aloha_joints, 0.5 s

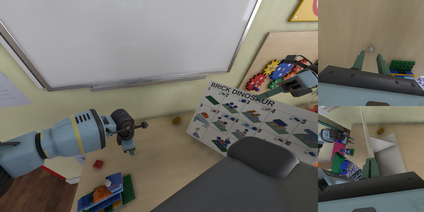R joints 145 117 -90 101 -54 98 -15, 289 -553 320, 43 59 -68, 32 -81 -49, 3. L joints 109 3 -103 80 -93 76 -23, 478 -46 56, -1 0 -100, -98 20 1, 35. Torso joints 426. Base. Camera 178 -40 564, 67 -36 -65, -47 -88 0
[1.903, 0.052, -1.802, 1.402, -1.620, 1.320, -0.406, 0.32, 2.523, 2.039, -1.569, 1.761, -0.950, 1.707, -0.256, 0.02, 0.426, 0.000, 0.000, 0.000]

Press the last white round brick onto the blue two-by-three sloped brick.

[1.846, 0.023, -1.830, 1.333, -1.655, 1.279, -0.429, 0.32, 2.523, 2.039, -1.568, 1.758, -0.946, 1.709, -0.254, 0.00, 0.426, 0.000, 0.000, 0.000]
